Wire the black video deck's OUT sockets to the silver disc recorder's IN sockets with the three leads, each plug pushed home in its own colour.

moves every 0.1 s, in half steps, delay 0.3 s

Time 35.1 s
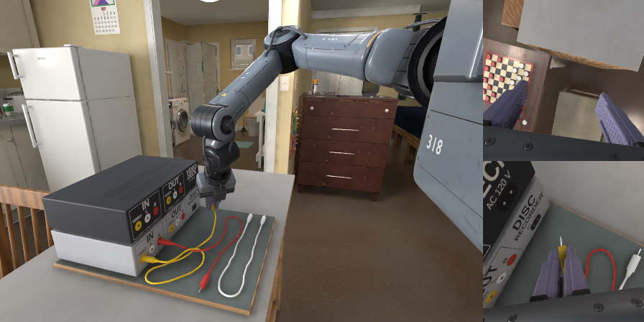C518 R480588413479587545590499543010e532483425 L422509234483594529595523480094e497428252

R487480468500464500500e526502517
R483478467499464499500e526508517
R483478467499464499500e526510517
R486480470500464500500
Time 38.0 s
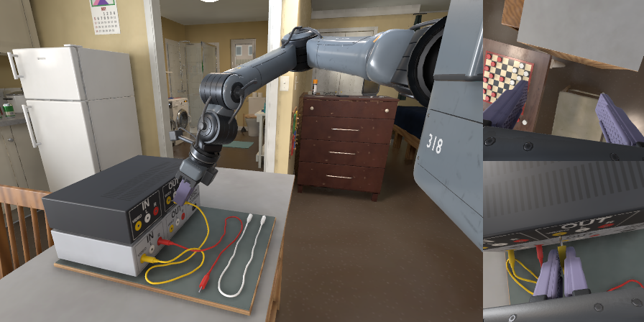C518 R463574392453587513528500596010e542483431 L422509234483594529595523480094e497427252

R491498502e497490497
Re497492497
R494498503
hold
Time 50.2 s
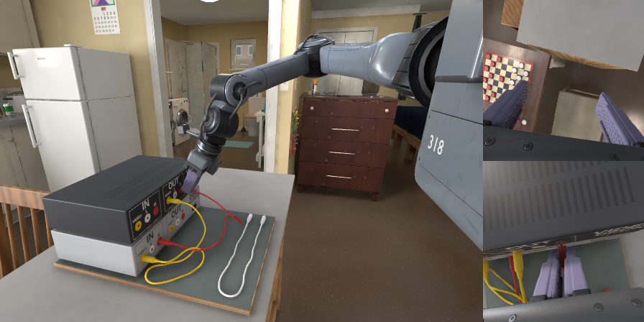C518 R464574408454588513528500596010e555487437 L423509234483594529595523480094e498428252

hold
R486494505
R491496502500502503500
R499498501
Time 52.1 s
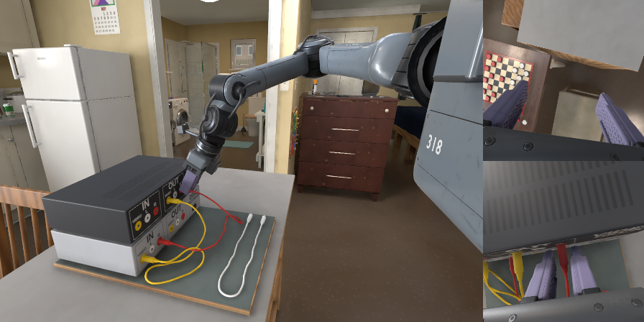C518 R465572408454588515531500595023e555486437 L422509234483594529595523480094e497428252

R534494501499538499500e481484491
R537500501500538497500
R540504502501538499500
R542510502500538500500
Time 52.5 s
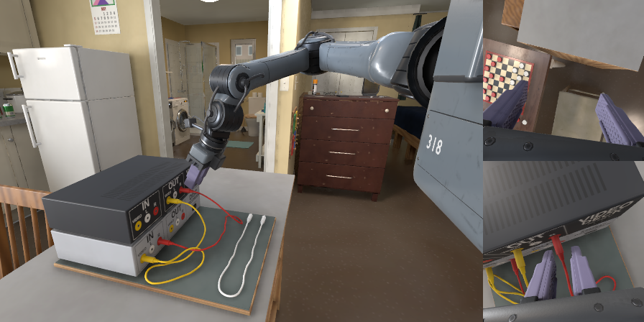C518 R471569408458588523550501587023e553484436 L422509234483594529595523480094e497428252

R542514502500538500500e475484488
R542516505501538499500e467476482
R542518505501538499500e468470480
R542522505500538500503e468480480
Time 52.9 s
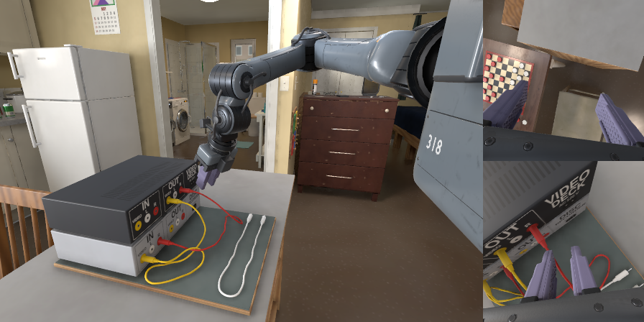C518 R480571408467588534573501569023e548482433 L422509234483594529595523480094e497428252

R542522505500538500500e470478479
R542526505499538499504e470484479
R541526506499538499500e472494482
R541526506500538500500e471492480
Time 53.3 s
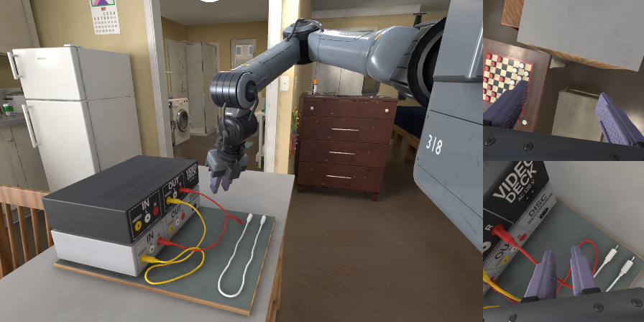C518 R490575409479588543591501542023e541477429 L422509234483594529595523480094e497428252

R539528507501538499500e472496482
R537530507501538499500e479508489
R535530509500538500500
R532530508500536500500
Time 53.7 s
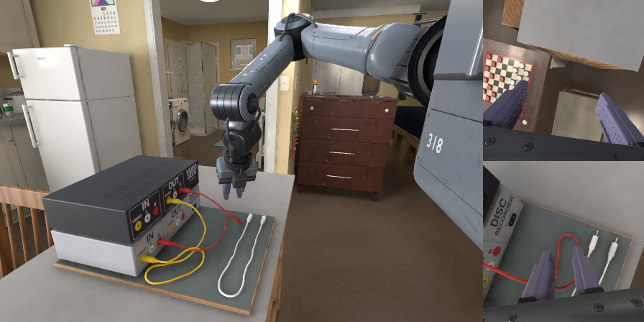C518 R498581410491588546598501518027e535475425 L422509234483594529595523480094e497427252

R529530508499536499500
R525530510499534499500
R521530514500528500500
R511528515500518500500
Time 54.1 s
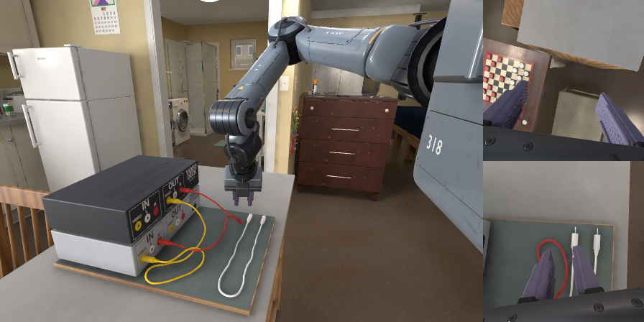C518 R506588412506588547599500486027e533480425 L422509234483594529595523480094e498428252

R502522511
R497514508
R498506504
hold
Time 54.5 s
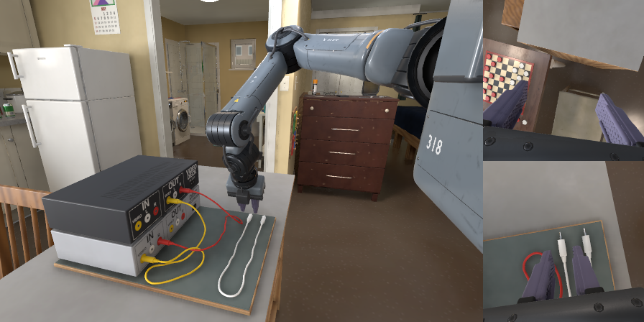C518 R509594415513588545596500472027e533484426 L422509234483594529595523480094e498428252

hold
hold
R501518507500500500493
R502532514
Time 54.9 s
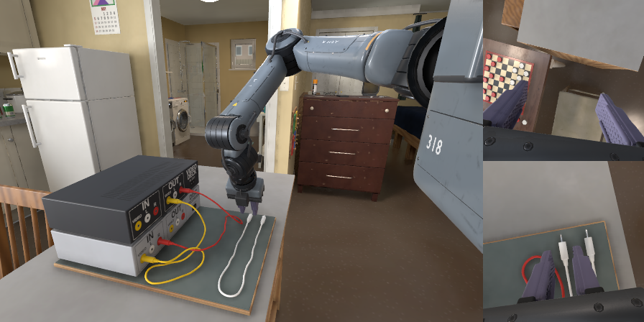C518 R509595416513588545596500472027e533485426 L422509234483594529595523480094e498428252

R502532511501500499500e490514495
R501524504
R499514501
R500506500
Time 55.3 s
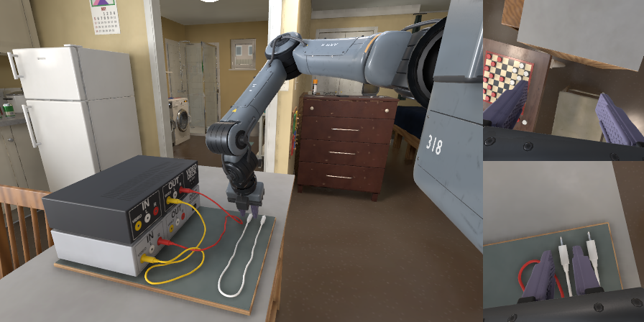C518 R509601418514588546596500472020e532488425 L422509234483594529595523480094e497428252

hold
R500500500500498500480
R500500500
hold
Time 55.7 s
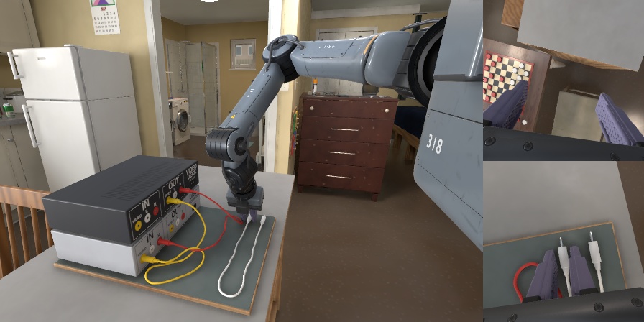C518 R509602418514588546596500472020e531489425 L422509234483594529595523480094e497428252

hold
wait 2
R500482500500496500500
R499464499500490500500
R495452494500482500500
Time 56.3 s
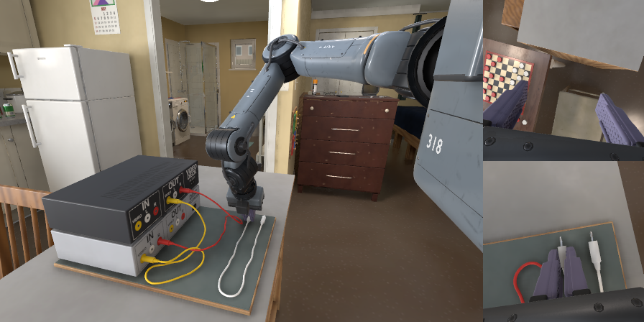C518 R509602418513588546596500473010e531489425 L422509234483594529595523480094e497428252

R493448490500474500500
R488446484500468500500
R485448481500464500500
R480450475500464500500e509462498
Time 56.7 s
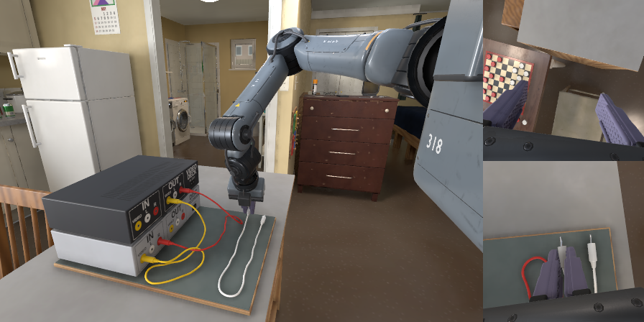C518 R508592416507588547599500486010e535483427 L422509234483594529595523480094e497427252

R476450471500464500500
R472452466500464500500
R469458463500464500500
R465462459500462500500
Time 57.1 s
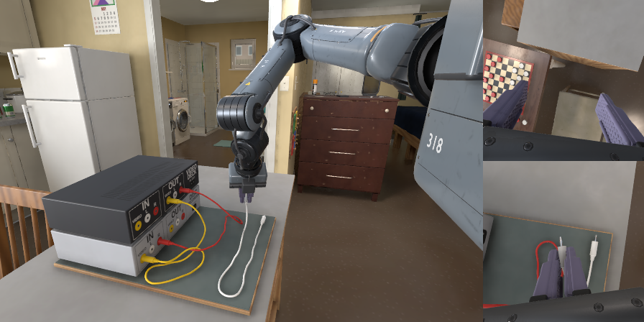C518 R504581411494588547599500513010e537475426 L422509234483594529595523480094e497427252

R461466455500464500500
R458472452500464500500
R455480449500464500500e481478477
R454488447500464500500e478486476
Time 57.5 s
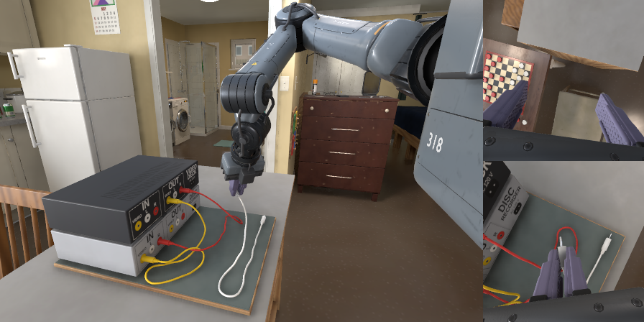C518 R495571401479588543590500543010e536469424 L422509234483594529595523480094e497427252

R454496447500464500500e478496482
R453506449499464501500e478504485
R450514448499462501500
R451524450500464500500
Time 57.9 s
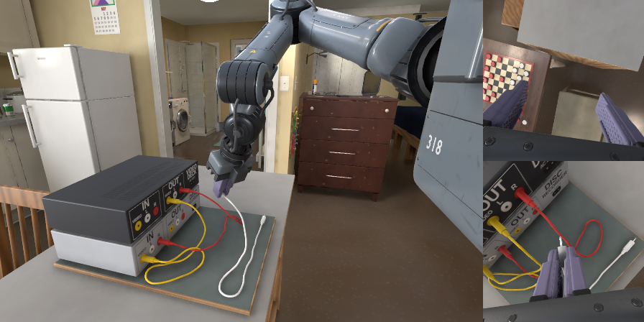C518 R486569391470588537577499564010e531467419 L422509234483594529595523480094e498428252

R452530451500464500500
R454538456499462501500e486548505
R456546461499464501500e491560514
R460554466499466501500e490552507
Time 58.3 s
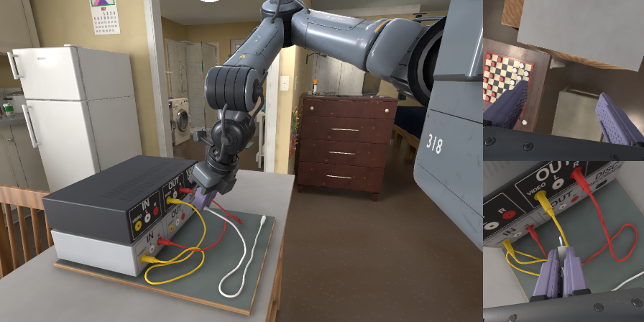C518 R475574380461588528556499583010e525470416 L422509234483594529595523480094e497428252

R460560469499468501500
R464560476499478501500
R471554483500488500500e486556497
R476540492e494548500
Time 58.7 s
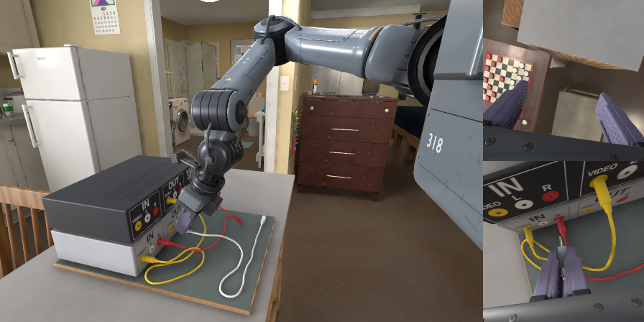C518 R465587371455588515531500595010e522482417 L422509234483594529595523480094e497427252

R482526498
R487512501
R490504501
R494500503
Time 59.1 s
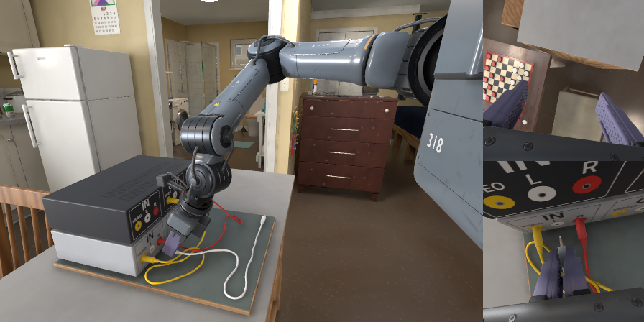C518 R460595369454588514528499596010e520491415 L422509234483594529595523480094e497427252

R496498501
hold
hold
hold
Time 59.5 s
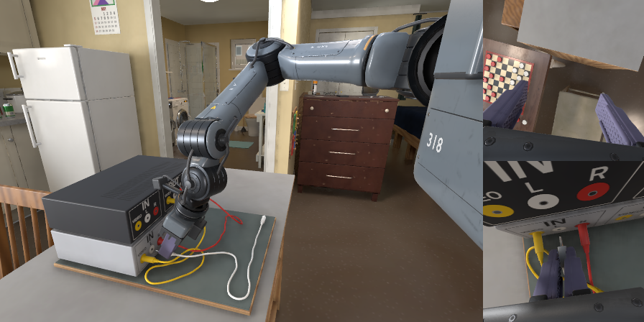C518 R459595370454588514528500596010e519491415 L422509234483594529595523480094e497427252

hold
R496500501
R490500504499500501500
R490500504
R493500504
R493500501
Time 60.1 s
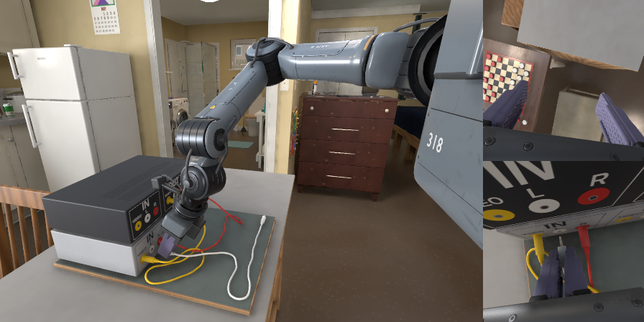C518 R457595370454588513528500596010e519491415 L422509234483594529595523480094e497427252

R491500502
R491500502
R491498502
hold
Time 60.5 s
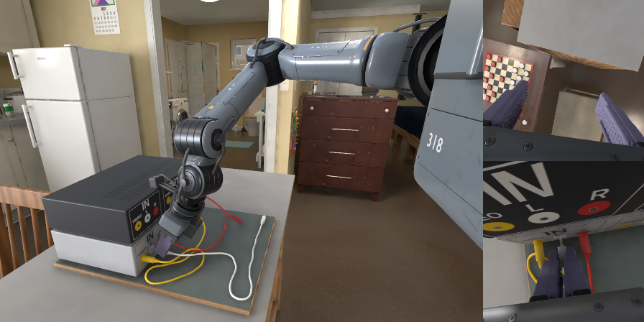C518 R456595370454588513528500596010e519491415 L422509234483594529595523480094e497427252

R494498503
hold
hold
hold
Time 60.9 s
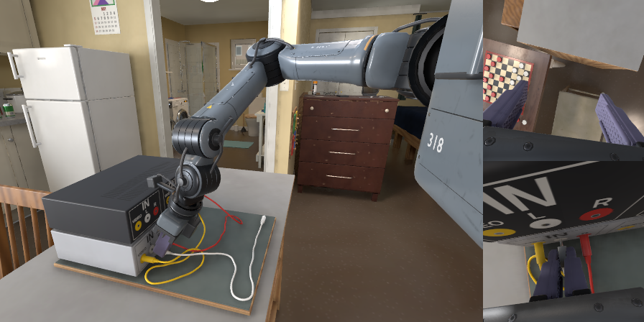C518 R455595371454588513528500596010e519491415 L422509234483594529595523480094e497427252

R487498504
R481498506501500504500
R479496506
R479494506
R477492508503502506500
R476492509
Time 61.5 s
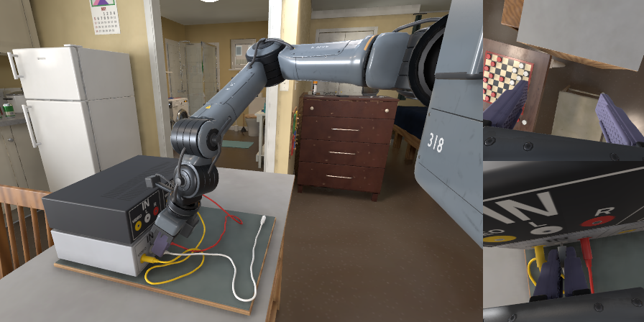C518 R454595371454588513527500596010e519491415 L423509234483594529595523480094e497427252

R479494506501500507500
R481494506500500506500
R486496505500500503500
R491498502501502501500
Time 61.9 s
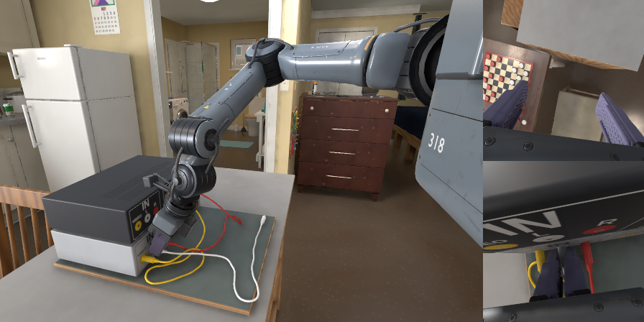C518 R453595371453587513527500596010e519491415 L423509234483594529595523480094e497427252

R499500501500502500500
R503502500
R504502499
hold
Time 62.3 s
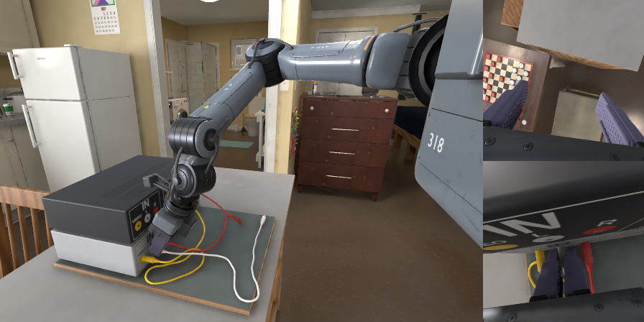C518 R453595371454588513528500596010e519491415 L422509234483594529595523480094e497427252

hold
R504502499500498497513
hold
R504502499499500499500
hold
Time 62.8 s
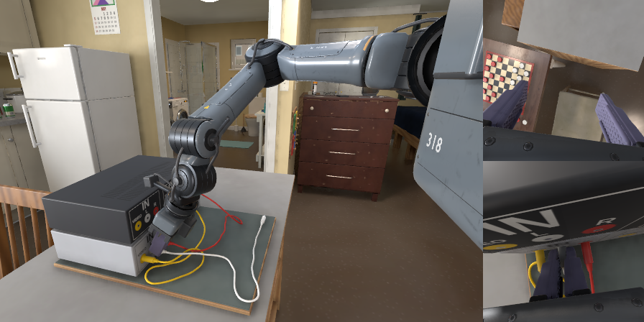C518 R453595371454588513528500596010e519492415 L422509234483594529595524480094e497427252

hold
hold
R503490500500502500500
R508476500500506500500
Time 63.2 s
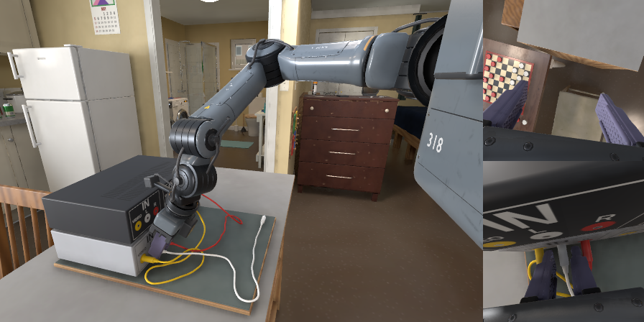C518 R454595371454588513528501596023e519492415 L422509234483594529595523480094e497427252

R514462501500514500500
R521454505501524499500
R528454507501530499500e493468487
R534458510500534500500
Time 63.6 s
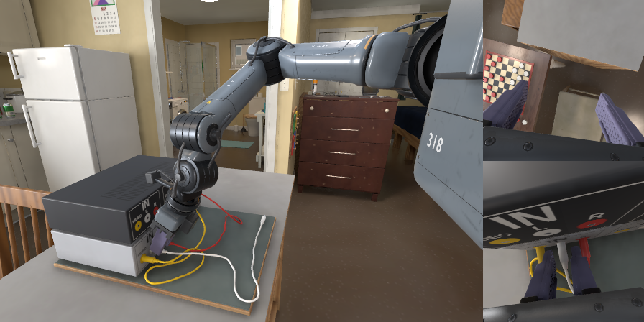C518 R456590371455588515533501594023e520489415 L422509234483594529595523480094e497427252

R539464516500538500500
R543468520501538499500e495474491
R549474523501538499500e494458484
R554482526500536500500e495446477
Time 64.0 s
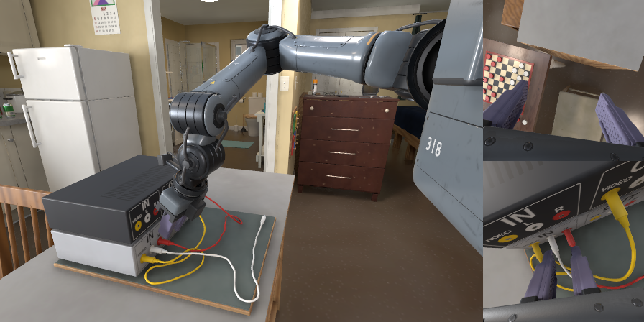C518 R463581373460588526555501583023e518484413 L422509234483594529595523480094e498428252

R557490529499536499500e501454483
R560494532500538497500e501458483
R559500535500538497503e502470487
R558504536501536499500e506484500
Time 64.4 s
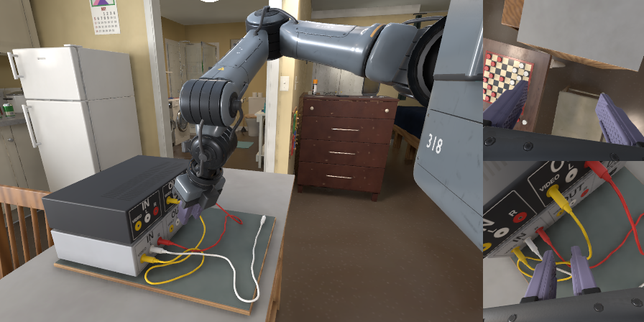C518 R476577380470588536578501562023e518474410 L422509234483594529595523480094e497427252

R559510538500536500504e508492506
R559514538499536499500
R556518538499536499505
R555522539501536499500
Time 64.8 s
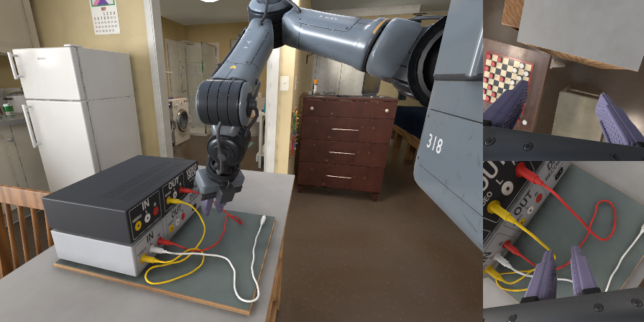C518 R487578387480588543591501541023e520469409 L422509234483594529595524480094e497427252

R555524539501538499500
R554524540500536500500
R551526540500536500500
R549528539500536500500
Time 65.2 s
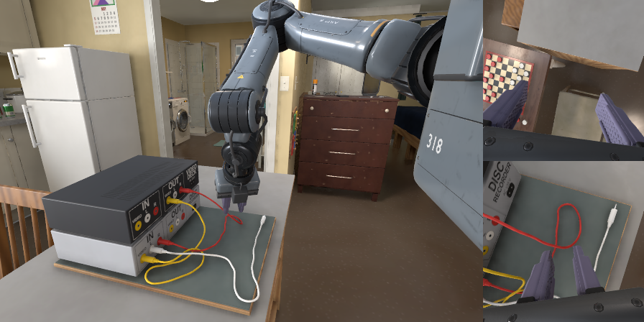C518 R501583396495588546599500511028e523473414 L422509234483594529595523480094e497427252

R547528536500534500500e522516524
R547528539499534499500
R540526537499528499500
R534526534500518500500
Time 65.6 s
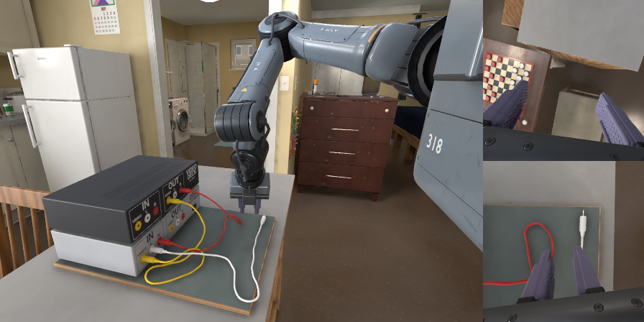C518 R511588404505588546599500487028e528477420 L422509234483594529595523480094e497428252

R524522526500508500500
R512518519
R504512510
hold
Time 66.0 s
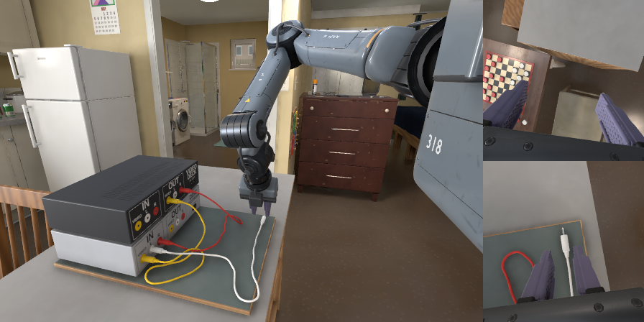C518 R519594412513589544596500472028e534481426 L422509234483594529595523480094e497428252

hold
hold
R500516508501502501492
R502530514
R502532511
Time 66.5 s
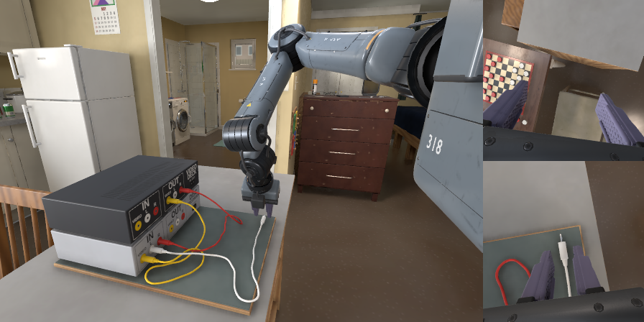C518 R519595413513589544596500473028e535482427 L422509234483594529595523480094e497428252

R500524506
R500514500
R501504499500500500500
hold
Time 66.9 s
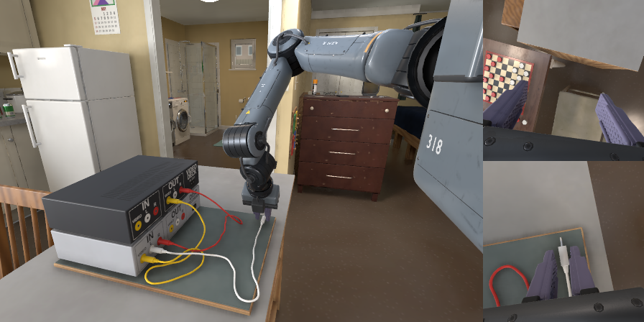C518 R519601415513588545596500472020e534486427 L422509234483594529595523480094e497428252

R499500501500500500480
hold
hold
hold
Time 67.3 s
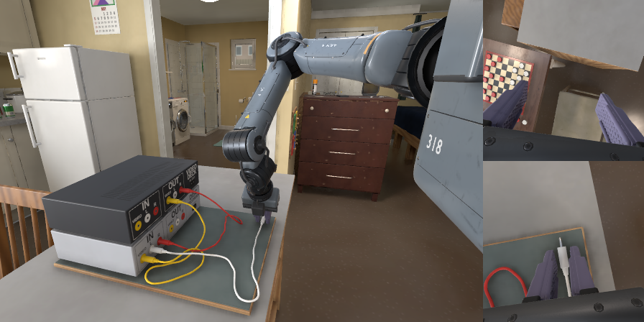C518 R519602415513588545596500472020e534487427 L422509234483594529595523480094e497428252

hold
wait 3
R499486499500494500500e500486497
R494474497500486500500
R487470498500476500500
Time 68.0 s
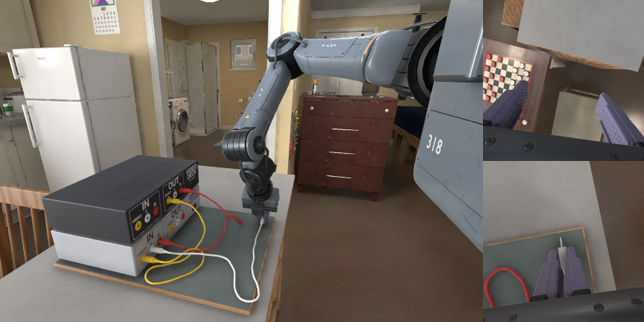C518 R519602415513588545596500472010e534487427 L422509234483594529595523480094e497428252

R482472498501468499500
R476472495501464499500
R472472490500464500500
R469470490500464500500
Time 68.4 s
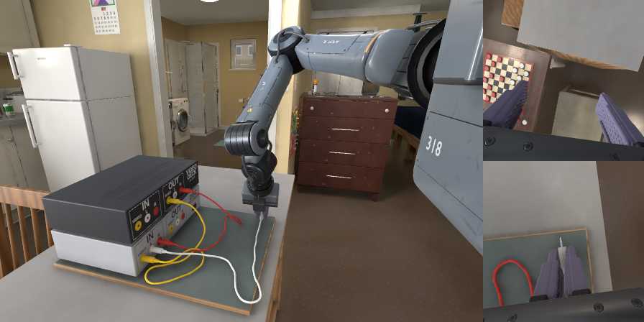C518 R517596414505588547599500489010e535482427 L422509234483594529595523480094e498428252

R466468490500462500500e514474503
R464466487500462500500e518478508
R462466489500462500500e529496517
R461466487500462500500e533498518
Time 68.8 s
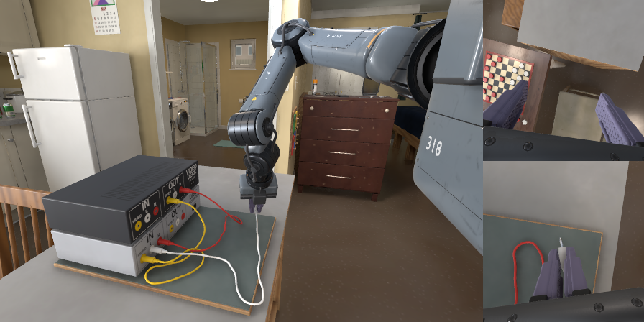C518 R510589412492588546599500517010e538477427 L422509234483594529595523480094e498428252

R460466486500464500500
R458464484499464501500
R455466484499462501500e531500513
R457468485500462500500e531510515
